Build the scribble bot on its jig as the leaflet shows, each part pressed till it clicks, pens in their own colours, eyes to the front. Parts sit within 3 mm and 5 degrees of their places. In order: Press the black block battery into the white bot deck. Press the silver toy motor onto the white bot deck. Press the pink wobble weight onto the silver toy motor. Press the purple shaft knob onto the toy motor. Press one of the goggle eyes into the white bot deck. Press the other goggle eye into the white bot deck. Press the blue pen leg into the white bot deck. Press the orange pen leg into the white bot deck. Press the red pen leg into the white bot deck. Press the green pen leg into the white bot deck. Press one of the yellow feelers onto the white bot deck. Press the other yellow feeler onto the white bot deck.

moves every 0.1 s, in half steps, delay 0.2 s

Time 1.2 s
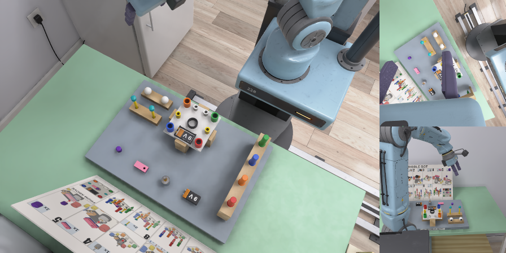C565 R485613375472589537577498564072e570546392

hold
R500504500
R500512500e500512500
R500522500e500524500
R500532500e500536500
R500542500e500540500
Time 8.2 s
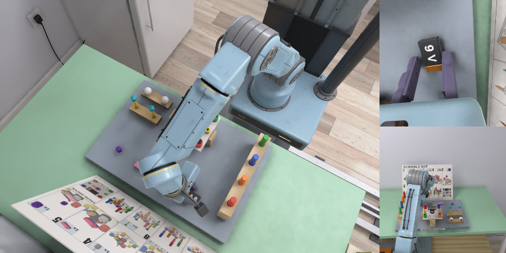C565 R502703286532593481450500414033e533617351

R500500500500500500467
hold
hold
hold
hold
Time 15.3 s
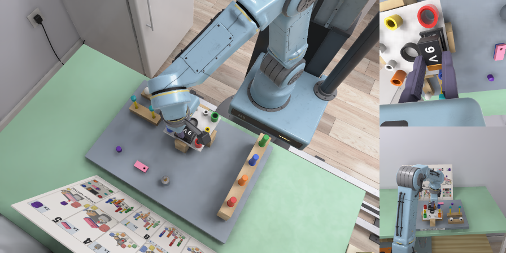C565 R498684328513599492449500414025e552600375

R500510500
R498518499
R498520499
R500518500
R500520500
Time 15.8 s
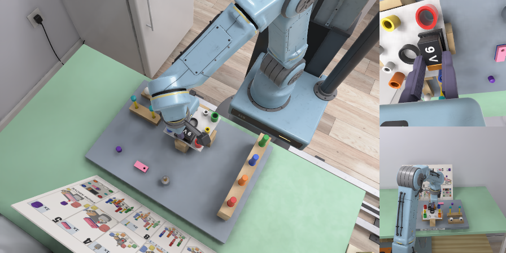C565 R497686328513599492449500414025e551600375

R500522500
R500518500
hold
R500506500
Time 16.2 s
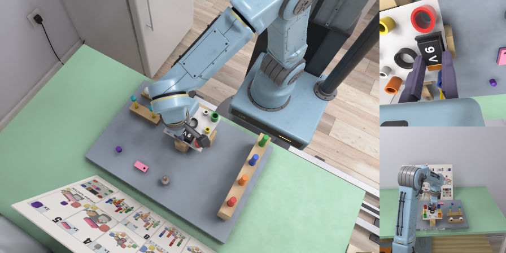C565 R497688328513599492449500414025e550600374

R500500500
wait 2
R500500500500500500510
R500500500500500500503
hold
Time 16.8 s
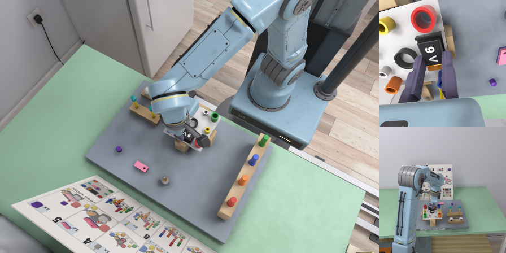C565 R497688328513599492449500414025e551600374

R500494500
R499486497
R499474498
R499464498500502500500
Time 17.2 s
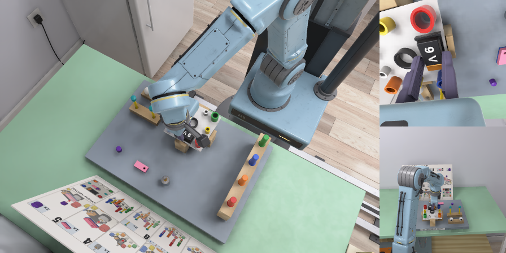C565 R497688328513599492449500414028e551600374

R495464490499512502500
R491472481497524503500
R487488475496530501500
R485502473494534500500
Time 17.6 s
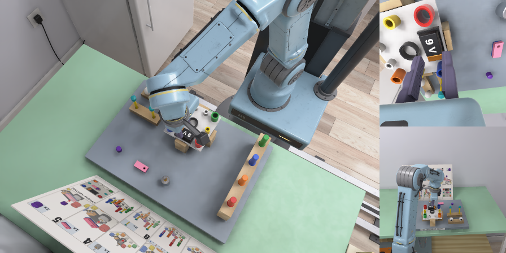C565 R497681326512599492446499416028e552600375

R485510473494536500500
R487510473493534502500
R485510472494534500500
R485510473494534500500
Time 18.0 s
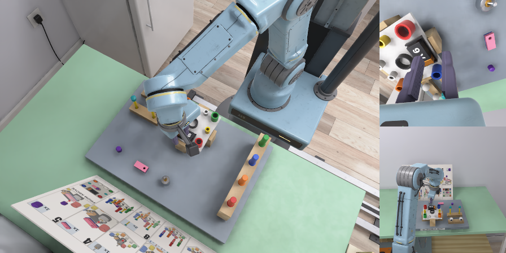C565 R494680321509599486429497430028e552600373

R485508473494534500500
R485508473492534498500
R485510473492534498500
R485510474492534498500
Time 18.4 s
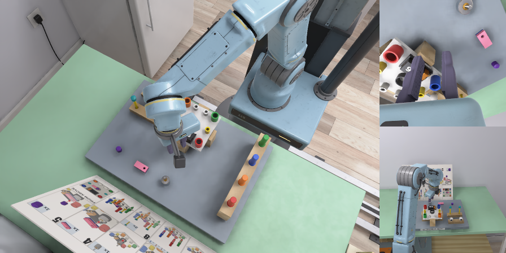C565 R491682315504598479412494454028e550601370

R487508473490534497500
R487510473490532497500
R487510473490532497500
R485510474489534495500e490506491
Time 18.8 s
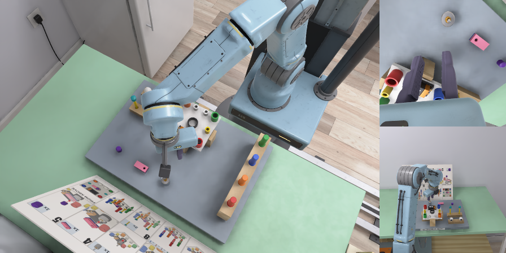C565 R488684309500596473403494479028e549603367

R485512472489534495500e488508490
R485516474491530495500
R490520478493524496500
R492520485492518498500
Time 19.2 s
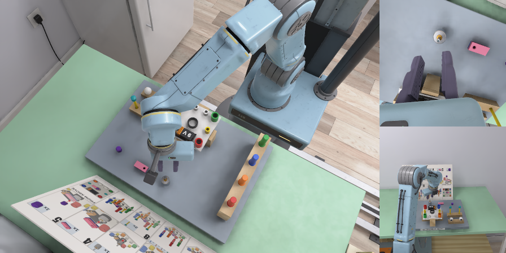C565 R484687303496594467400497504028e547605364

R498512493496508499500
hold
R500500500500500500500
hold
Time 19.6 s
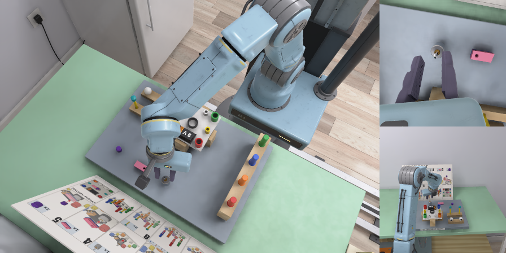C565 R483691299493593463402500518028e546606361

R500504500500500500503
R498516499
R496532499
R496542499
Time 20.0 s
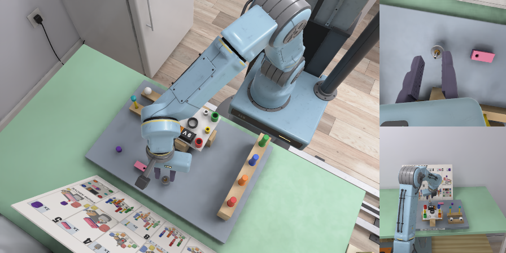C565 R483691299493593463402500518030e545606361

R500542500
R502532501
R502520501
hold
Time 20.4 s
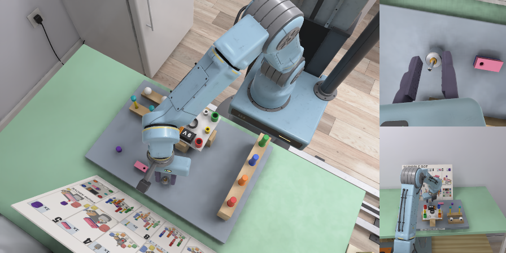C565 R482699299493593463402500518031e542608359

hold
hold
R500500500500500500469
hold
hold
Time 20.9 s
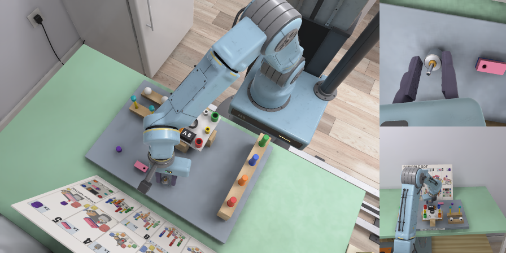C565 R483701299493593463402500518031e542609358

hold
hold
hold
R500496500
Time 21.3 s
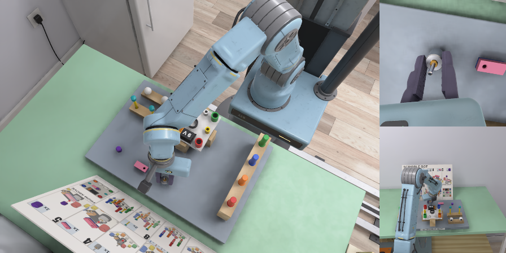C565 R483701299493593463402500518023e542609358

R500478500
R500456500
R500428500
R502414507
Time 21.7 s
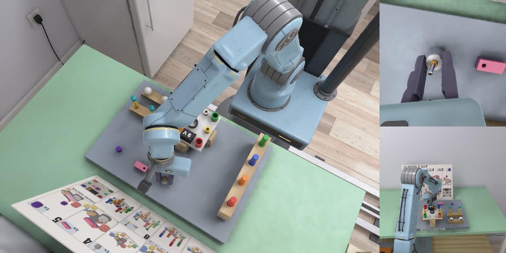C565 R483701299493593463402500518022e542608359

R515422532
R530444559
R542466582
R545484591
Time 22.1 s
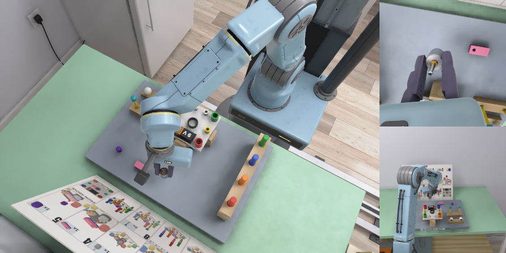C565 R484683302493593463402500518022e549604364

R546492596
R548494596
R546500589
R539508577
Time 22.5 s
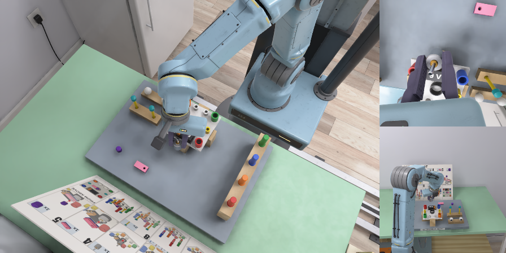C565 R492678318493593463402499518022e560597379

R526518552
R514524529
R505518510
hold
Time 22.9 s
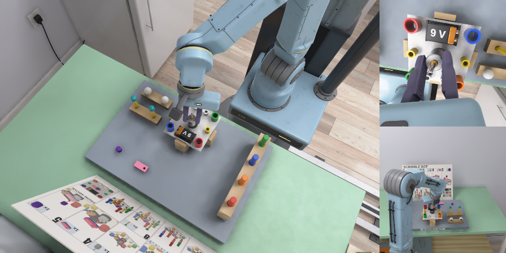C565 R501679337493593463402499518022e569594390

hold
R500500500
R500502500
R499508502
R499516502
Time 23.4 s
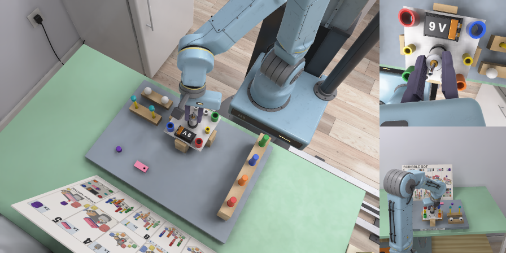C565 R502682339493593464402500518022e569594391

R499520502
R498520499
R500518500
R500516500
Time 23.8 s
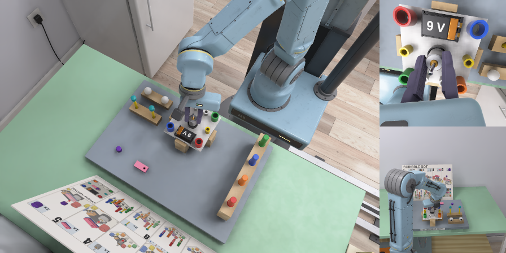C565 R502684339493593464402500518022e568595389

R500514500
hold
R500508500
R500502500
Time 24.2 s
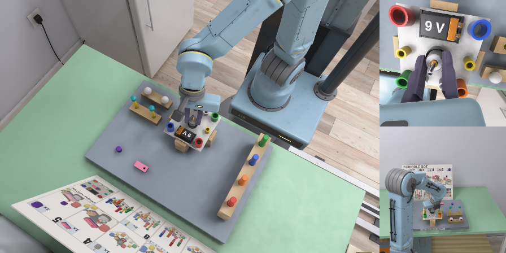C565 R502686339493593463402500518022e567595389

hold
hold
R500502500500500500513
hold
hold
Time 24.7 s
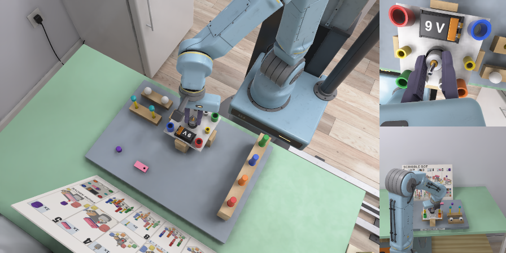C565 R502686339493593463402500518022e567595389

hold
R500498500
R498494499
R498486501
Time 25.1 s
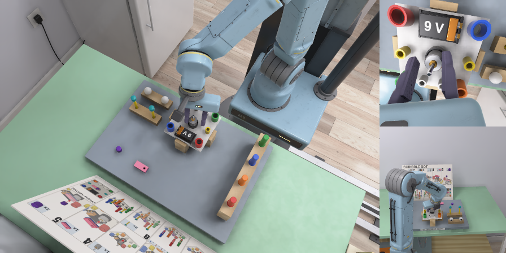C565 R502686339493593463402500518036e567595389

R498476501
R495466496
R474468482502506501500
R451480468502512501500
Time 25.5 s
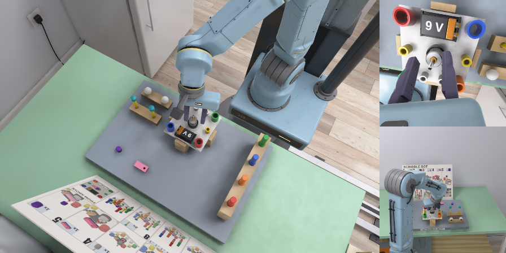C565 R501682339493593463402500518036e568595390

R434502457500516500500
R425518450500520500500
R422528447500520500500
R420530446499520502500
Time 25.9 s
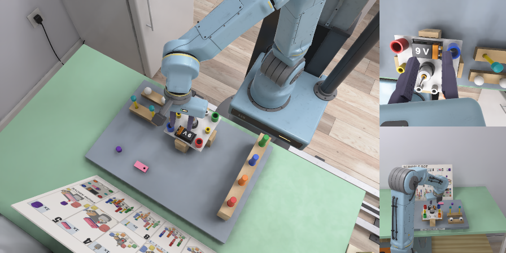C565 R490680331490593464404500527036e563596384

R420528448497522501500
R424528449498520501500
R431534454499518502500
R443538461499514502500
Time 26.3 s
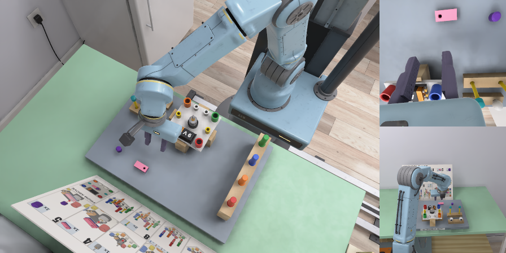C565 R473686320485593466409500542036e549602370

R465534477498508501500e465524477
R482528490499504502500e478512491
R494516498
hold
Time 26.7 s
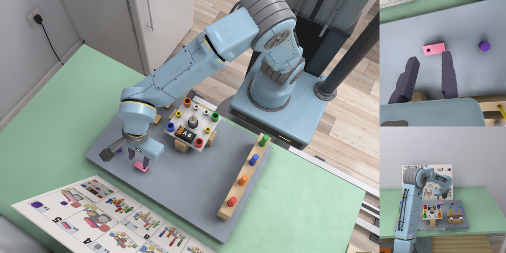C565 R463693313481593467413500550036e539609360

hold
hold
R500508500500500500511
R498518499
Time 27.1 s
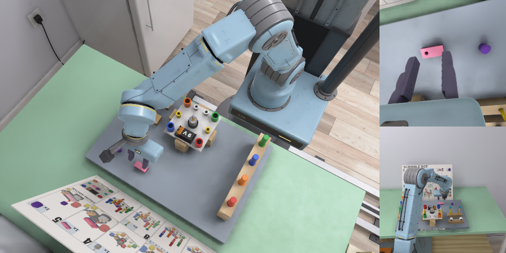C565 R462695313481593468414500550036e538609360

R498524499
R500526500
R500526500
R500526500
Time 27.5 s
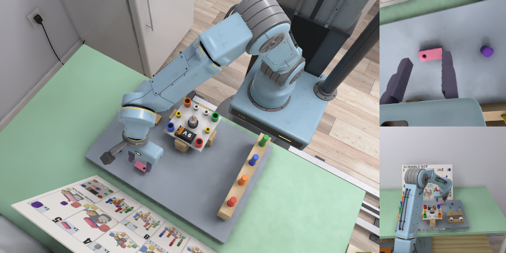C565 R462699313481593468414500550047e537610359

R500522500
R500516500
R500508500
hold
